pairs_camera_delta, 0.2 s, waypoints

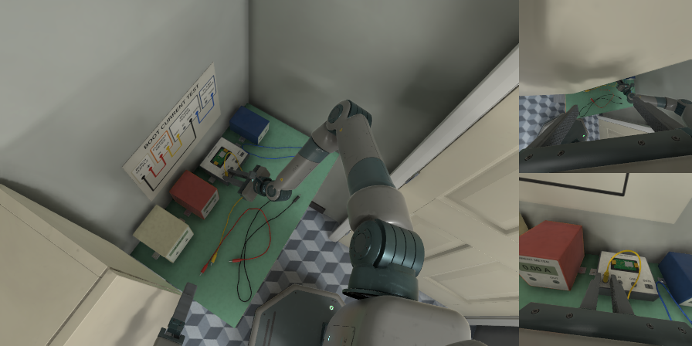R -119 9 1351, -71 -20 67, 54 -77 34, 22. L -175 308 767, 6 -30 95, 39 -87 -30, 128. Base. Camera 1311, 3 -38 -92

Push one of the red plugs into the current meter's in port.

R: position x=+1 y=+0 z=+1 rotation rx=-0.1 ry=+0.0 rz=+0.0 | L: position x=+0 y=+0 z=+0 | base forward=+0 left=+0 turn_left=+0.0
